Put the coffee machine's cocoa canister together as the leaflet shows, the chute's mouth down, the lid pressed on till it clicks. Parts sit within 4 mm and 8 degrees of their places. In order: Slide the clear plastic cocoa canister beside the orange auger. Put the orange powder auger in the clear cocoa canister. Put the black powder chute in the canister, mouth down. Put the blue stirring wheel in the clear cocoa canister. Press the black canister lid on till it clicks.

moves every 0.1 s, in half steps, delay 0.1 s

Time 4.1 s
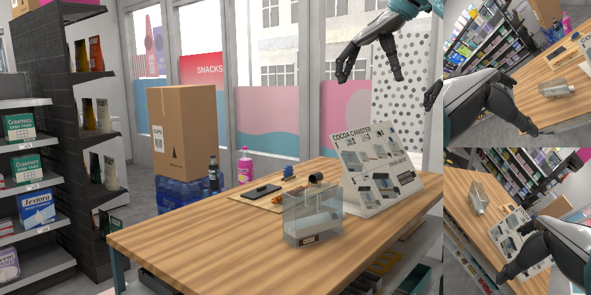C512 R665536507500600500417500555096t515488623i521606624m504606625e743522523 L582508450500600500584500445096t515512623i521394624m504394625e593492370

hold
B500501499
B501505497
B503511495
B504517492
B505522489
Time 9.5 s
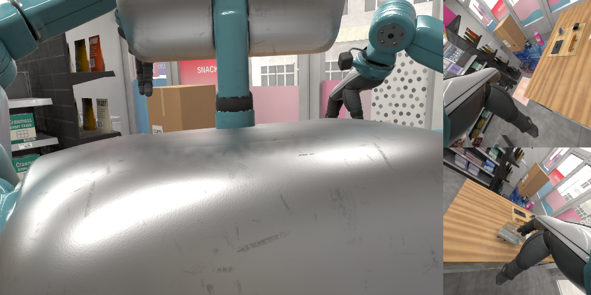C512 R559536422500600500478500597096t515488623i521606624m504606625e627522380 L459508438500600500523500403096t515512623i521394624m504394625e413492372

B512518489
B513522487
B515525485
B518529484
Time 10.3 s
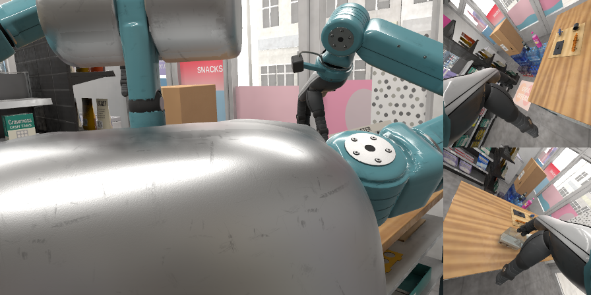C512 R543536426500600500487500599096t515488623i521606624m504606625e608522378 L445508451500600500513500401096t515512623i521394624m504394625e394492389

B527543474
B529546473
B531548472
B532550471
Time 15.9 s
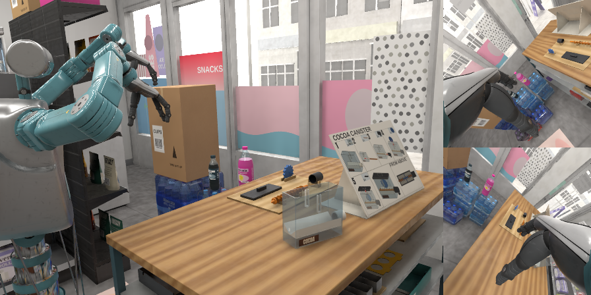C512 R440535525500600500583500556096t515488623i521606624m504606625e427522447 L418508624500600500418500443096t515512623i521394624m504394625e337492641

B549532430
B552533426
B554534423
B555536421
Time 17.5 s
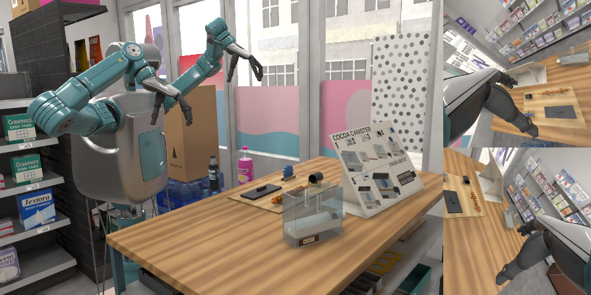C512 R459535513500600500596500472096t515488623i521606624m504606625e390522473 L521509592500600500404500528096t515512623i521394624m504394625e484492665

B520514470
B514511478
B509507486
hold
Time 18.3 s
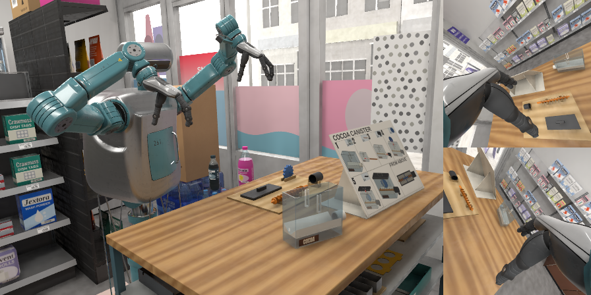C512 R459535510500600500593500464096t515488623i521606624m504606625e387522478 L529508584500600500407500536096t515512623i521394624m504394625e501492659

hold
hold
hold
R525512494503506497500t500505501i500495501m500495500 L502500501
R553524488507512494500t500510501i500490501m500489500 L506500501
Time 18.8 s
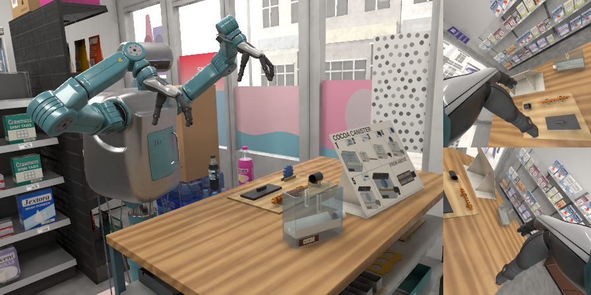C512 R460536510500600500593500463096t515488623i521605624m504606625e388522478 L529508584500600500407500536096t515512623i521394624m504394625e501492659

R578534482508516492500t500506502i500496501m500496500 L511500502
R591540476510520489500t500515502i500491501m500494500 L511502502
R595544475511522487500t500503500i500497500 L509500504
R595544477511522487500t500508501i500494501 L511500504
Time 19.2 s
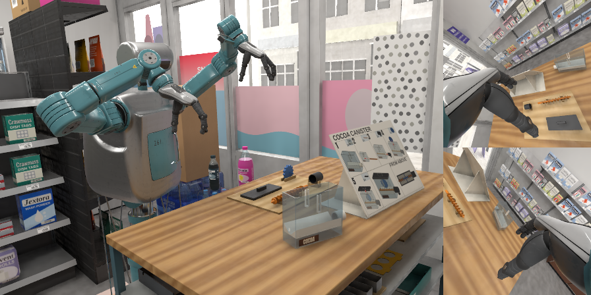C512 R475542507505600506588498453086t515498626i521597626m504599625e394523477 L531509584500600500407500536096t515512623i521394624m504394625e502492659

R597544477511520487500t500494498i500502499e550504503 L513500503
R599546476511520487500t500500499i500499500m500498500 L515500505
R597544477511522487500t500511500i500492500m500495500 L515500505
R597544477511522487500t500501500i500499500m500499500 L517500504
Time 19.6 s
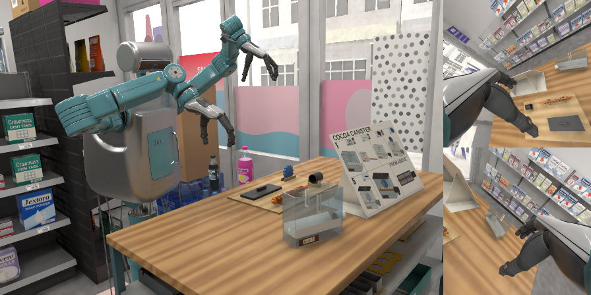C512 R496552502515598513580496440079t515500625i521594626m504595625e406524478 L533509585500600500407500536096t515512623i521394624m504394625e502493659

R597546475511522485500t500495499i500504499m500502500 L517500504
R597546477511522485500i500506499m500503500 L515500505
R597544477511522487500e567518521 L514500505
R597544477511522487500e570514527 L514500505
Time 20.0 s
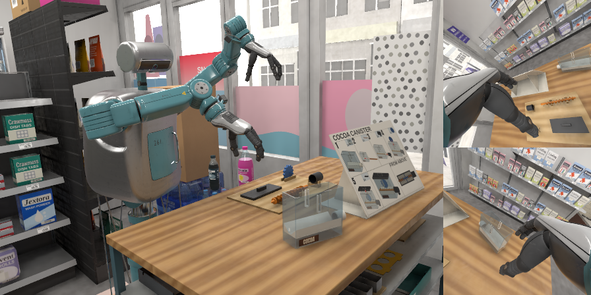C512 R517561497526595519569496428079t515500624i521594625m504595625e420529480 L537508586500600500407500536096t515512623i521394624m504394625e503493660

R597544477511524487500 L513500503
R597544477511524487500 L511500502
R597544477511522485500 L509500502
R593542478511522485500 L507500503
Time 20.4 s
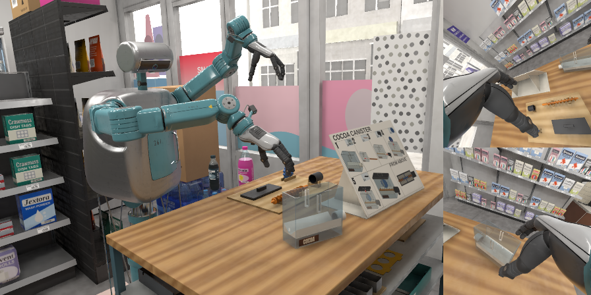C512 R539571493536591522556498417081t515499624i521595625m504595625e435533487 L540508587500600500407500536096t515512623i521394624m504394625e503494659

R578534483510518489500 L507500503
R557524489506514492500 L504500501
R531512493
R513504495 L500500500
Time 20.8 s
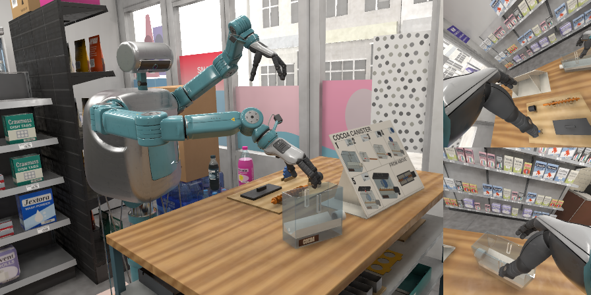C512 R556579489546586523544501410081t515498624i521595625m504595625e450539499 L541509587500600500407500536096t515512623i521394624m504394625e503494659

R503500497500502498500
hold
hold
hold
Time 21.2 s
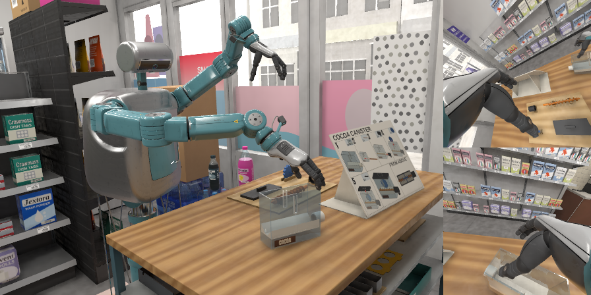C512 R557579489547585523543500410081t515498624i521595625m504595625e450539500 L541509587500600500407500536096t515512623i521394624m504394625e503494659

R473500500500502500500
R447502502500504500500e450494454
R438504500500504500500
R447502500500504500500
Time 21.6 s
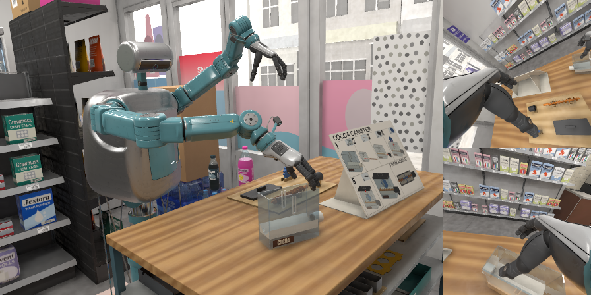C512 R550579489548585521541500409081t515498624i521595625m504595625e442539492 L541509587500600500407500536096t515512623i521394624m504394625e503494659

R467502502
hold
hold
R500500500
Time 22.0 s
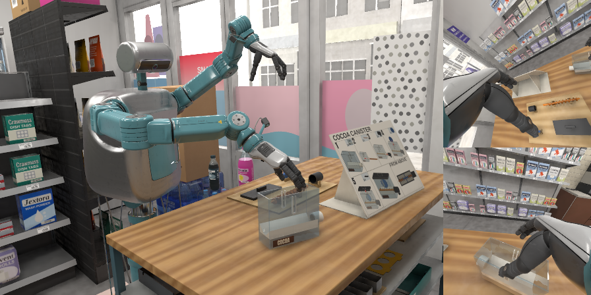C512 R544580489548585521540500408081t515498624i521595625m504595625e439539490 L541509587500600500407500536096t515512623i521394624m504394625e503494659

hold
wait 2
R490500500
R478500501
R473500500
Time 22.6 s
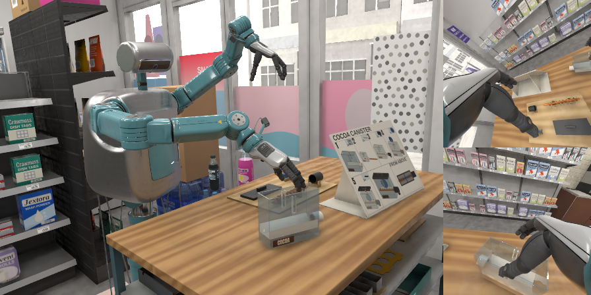C512 R543579489548585521540500408081t515498624i521595625m504595625e438539489 L541509587500600500407500536096t515512623i521394624m504394625e503494659

R479500499
R487500499
hold
hold
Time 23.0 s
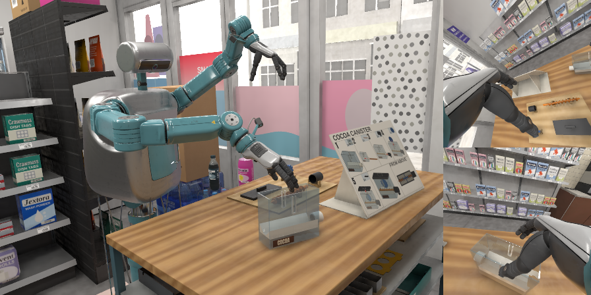C512 R539579489548585521540500408081t515498624i521595625m504595625e434539487 L541509587500600500407500536096t515512623i521394624m504394625e503494659

hold
hold
R500518500
R500540500t500505500i500497500m500497500
R500554500t500505501m500499500e500518502
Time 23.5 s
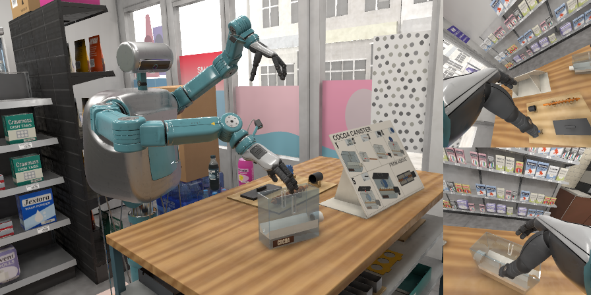C512 R539582489548585521540500408081t515499624i521595625m504595625e434540487 L541508587500600500407500536096t515512623i521394624m504394625e503494659

R500556500t500515501i500491501m500495500e500518502
R500550500t500502500i500499500m500499500
R500538500t500509500i500494500m500497500
R500522500t500495500i500502500m500499500
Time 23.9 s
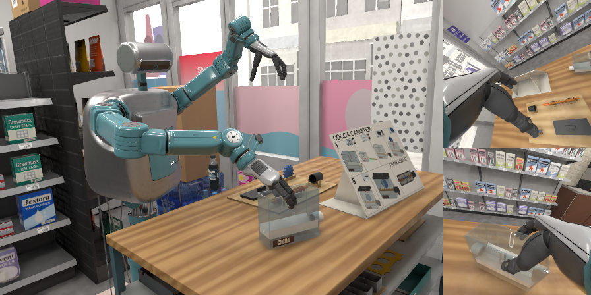C512 R539593489548585521540500408068t515508625i521589626m504591625e434544487 L541509587500600500407500536096t515512623i521394624m504394625e503494659

Rt500495500
Rt500494499i500503500
Rt500500499i500499500m500497500
Rt500503500i500497500m500495500
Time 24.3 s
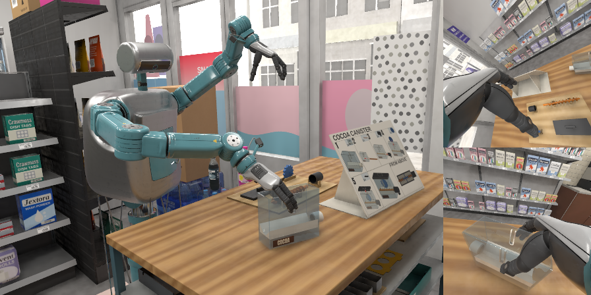C512 R539595489548585521540500408072t515504624i521590626m504590625e434545488 L541508587500600500407500536096t515512623i521394624m504394625e503494659

Rt500506500i500497500m500495500
Rt500506500i500497500m500495500
Ri500497500m500495500
Rt500499500i500497500m500500499
Rt500499500i500496500m500501500
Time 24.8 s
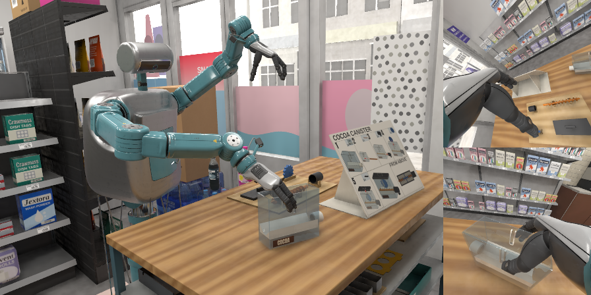C512 R539595489548585521540500408062t515508624i521585626m504585625e434545488 L541509587500600500407500536096t515512623i521394624m504394625e503494659

Rt500506500i500498500m500498500
Rt501519498i500491499m500493499
Rt502531495i500484498m500489498
R500498500t502533494i499481498m500488498 L500504500
R500488500t502534493i499479497m500487498 L505524497500502500500
R498474500 L511548493500504500500
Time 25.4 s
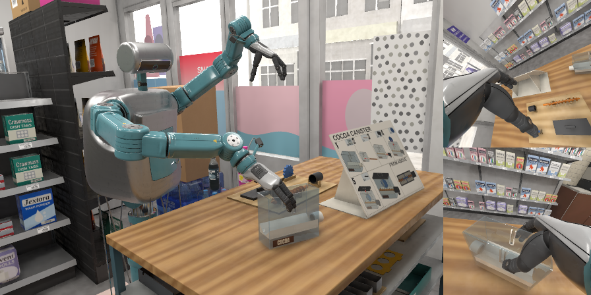C512 R539595489548585521540500408058t515511624i521584625m504584625e434545488 L541509587500600500407500536096t515512623i521394624m504394625e503494659

R496464501500498500500 L514574490500504500500
R488464503500496500500t503533493 L516590488500506500500e523540517
R473476506500490500500 L518598488500506500500e522544515
R459488510500484498500 L518598488500506500500e521546511
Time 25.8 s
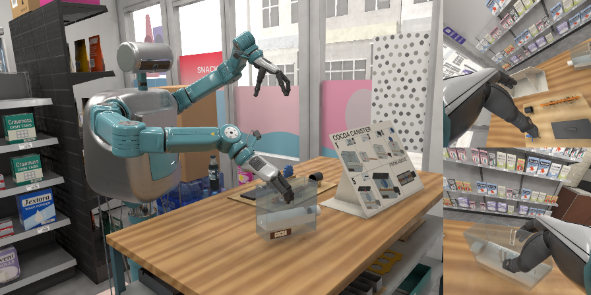C512 R536588490547586522543500410058t515511624i520584625m504584625e431542485 L545529585500600500409500540096t515512623i521394624m504394625e508504663

R450498514502480500500 L518598488500506500500e520550508
R448502514502478500500 L518596488500506500500e518550506
R448502514500478500500 L518598488500506500500e515550505
R448500514500480500500 L518598488498506500500e513548503
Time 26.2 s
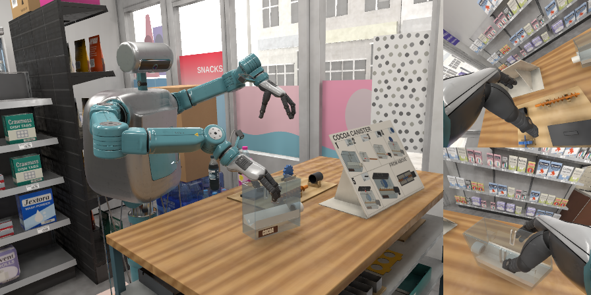C512 R526588493544585529555500416058t515511624i520584625m504584625e422542481 L548547582500600501410500544096t515512623i521394624m504394625e512512664

R446502515502480500500 L520600487500506500500e511548502
R446502515502478500500 L520598487500508500500
R446502515500478500500 L518598488500508500500
R448502514500478500500 L518598488500506500500
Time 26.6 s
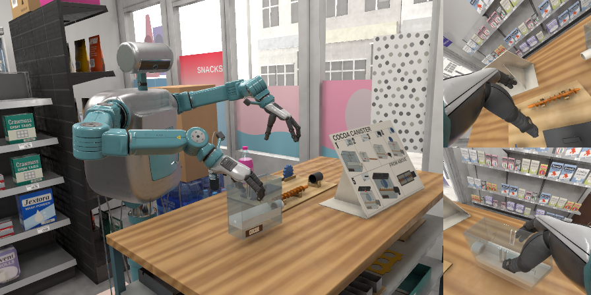C512 R515589496539585535567500426058t515511624i520584625m504584625e410541478 L552568579500600500413500549096t515512623i521394624m504394625e514522663

R448502514500478502500 L518598488500506498500
R448502514500480502500 L519596485498506499500e502546483
R452502514502482500500 L520596487498506500500
R458502512502482500500 L518592490500506500500
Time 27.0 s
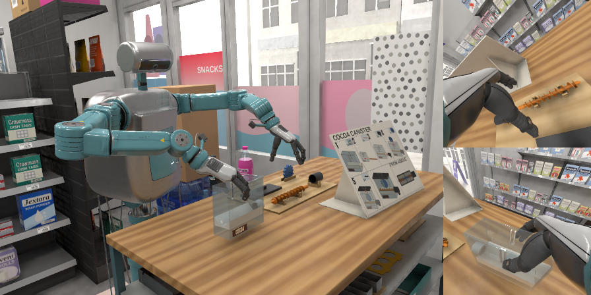C512 R502589500532585541579500438058t515511624i520584625m504584625e397540476 L557592576500600500415500553096t515512623i521394624m504394625e515536659

R467500510500486500500 L512578491
R479500505500492500500 L511554493500504498500
R488500503500496500500 L505528497
L502510500
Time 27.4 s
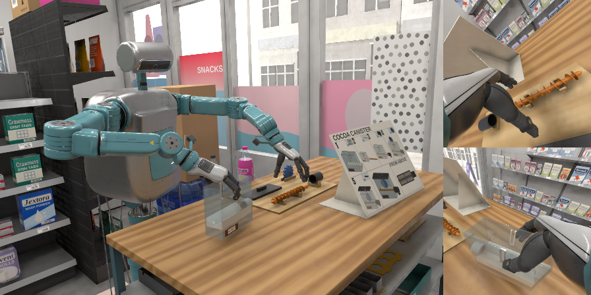C512 R497590501530585543583500444058t515511624i520584625m504584625e392539477 L559604575500600500417500556096t515512623i521394624m504394625e515542656

hold
L500500500
hold
hold
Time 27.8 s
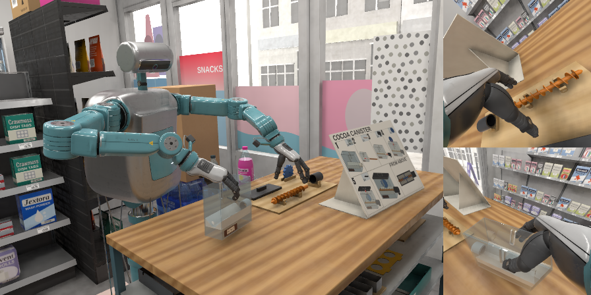C512 R497590501529585543583500444058t515511624i520584625m504584625e392539477 L559605574500600500417500556096t515512623i521394624m504394625e514543656

B500504495
B499516482
B499531464
R499496506500498500500 B500542450
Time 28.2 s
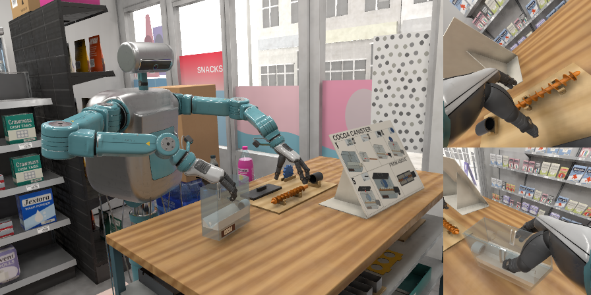C512 R494590501531585542581500441058t515511624i520584625m504584625e389539480 L559605572500600501419500559096t515512623i521394624m504394625e516543656

B500547445
B500543450
B500532462
B500517479
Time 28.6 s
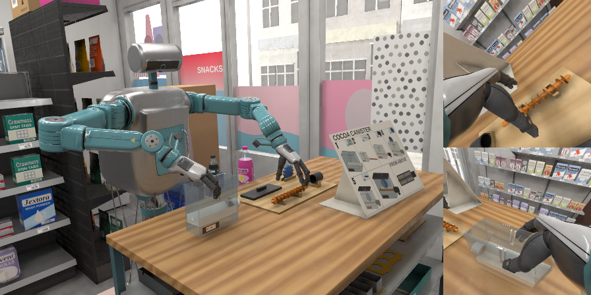C512 R482590508537585537570500429058t515511624i520584625m504584625e374539505 L558605567500600500430500571096t515512623i521394624m504394625e531543655

hold
hold
hold
hold
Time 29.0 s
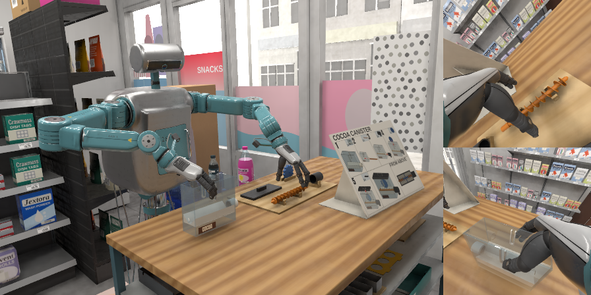C512 R481590507538585536570500428058t515511624i520584625m504584625e373539506 L558605565500600500431500572096t515512623i521394624m504394625e532543655

hold
hold
Lm500501500
R499500502503500497500 Lt500494501i500506501m500506500
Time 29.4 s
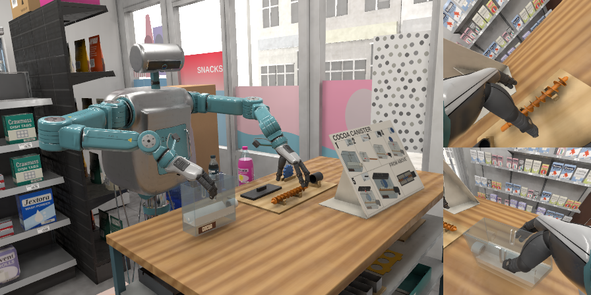C512 R481590507538585536570500428058t515511624i520584625m504584625e373539506 L558605565500600500431500572096t515512623i521394624m504394625e532543655

R497504505505500495500 Lt500489501i500511501m500512500
R497512505 L500500502t500488501i500512501m500512500
R499518502 Lt500487500i500512500m500512500
R500518500502500500500 Lt500488500i500511500m500512500
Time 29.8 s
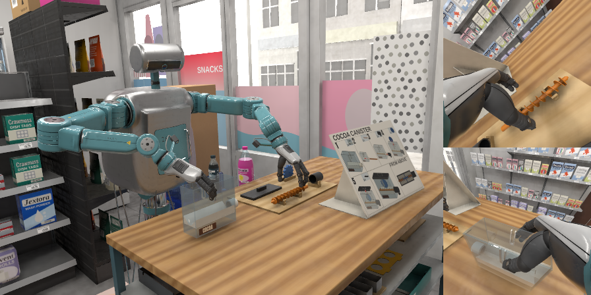C512 R481592508539584538570500428058t515511624i520584625m504584625e373540506 L558605566500600500431500572075t515498625i521409626m504408625e532543655

R500518500 Lt500488500i500511500m500512500
R500512500 Lt500488500i500511500m500512500
Lt500499500i500503500m500504500
Lt500493499i500504499m500502499
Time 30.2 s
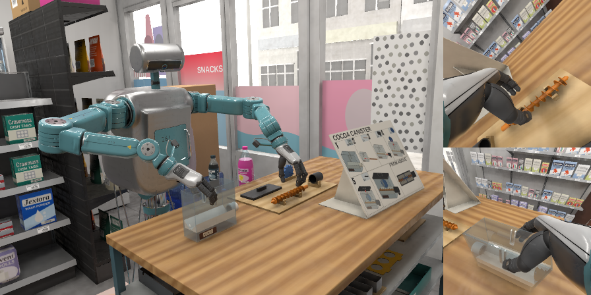C512 R481595508540583539570500428058t515511624i520584625m504584625e373541506 L558605566500600500431500572050t515486625i521421626m504421625e532543655

Lt499500500i500503500m500502500
Lt500496500i500505500m500505500
Lt500497500
Lt501489499i500506499
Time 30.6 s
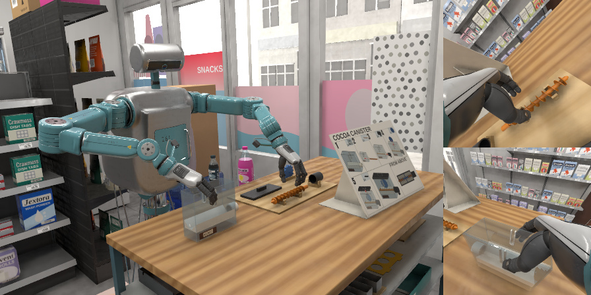C512 R481595508540583539570500428058t515511624i520584625m504584625e373541506 L558605566500600500431500572043t515483624i521425625m504425625e532543655

Lt500499500i500501500
L500504500t500498500i500502500m500501500
L498524500m500502500
L494546501i500501500m500501500
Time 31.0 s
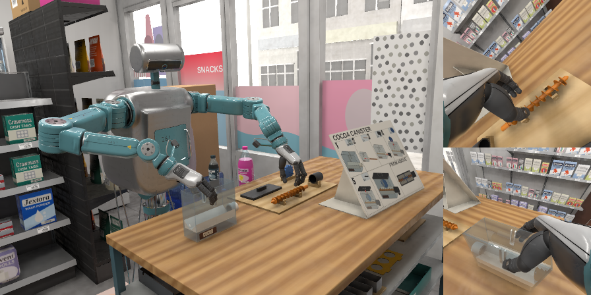C512 R481595508540583539570500428058t515511624i520584625m504584625e373541506 L558605566500600500431500572037t515479624i521428625m504426625e532543655

L496552501t500495500i500503500m500502500
L498546499t500501500i501500500m500499500
L500528498t500497500i500503500m500502500
Lt500501500i500500501
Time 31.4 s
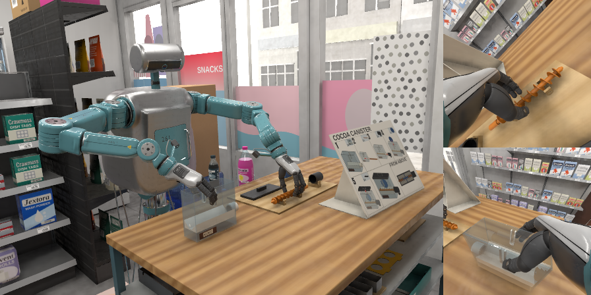C512 R481595508540583539570500428058t515511624i520584625m504584625e373541506 L557616566500600500431500572034t515477624i521430625m504427625e531550654

Lt500497500i500502500m500501500
Lt500499500i500502500m500501500
Lt500493500i500507499m500507500
Lt500489500i500505500m500511500
Li500505500m500511500
